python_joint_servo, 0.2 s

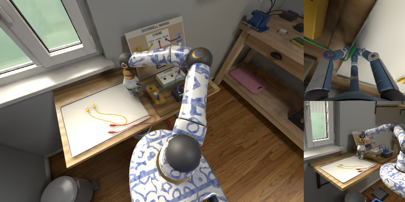R joints -139 -69 -104 104 -72 73 -40, 519 58 862, -1 0 -100, -12 99 0, 9, tips 0 -21 150, 7 4 147, -8 5 147. Torso joints 527. Base. Camera 6 126 1539, 51 -19 -84, -35 -94 0
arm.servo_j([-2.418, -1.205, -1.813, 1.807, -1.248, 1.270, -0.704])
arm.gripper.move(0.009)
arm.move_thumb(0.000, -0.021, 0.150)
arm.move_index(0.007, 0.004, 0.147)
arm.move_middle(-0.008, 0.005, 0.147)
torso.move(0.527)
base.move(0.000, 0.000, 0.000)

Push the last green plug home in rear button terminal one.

arm.servo_j([-2.409, -1.191, -1.796, 1.806, -1.230, 1.283, -0.712])
arm.gripper.move(0.000)
arm.move_thumb(0.000, -0.008, 0.146)
arm.move_index(0.000, -0.005, 0.142)
arm.move_middle(-0.002, -0.007, 0.142)
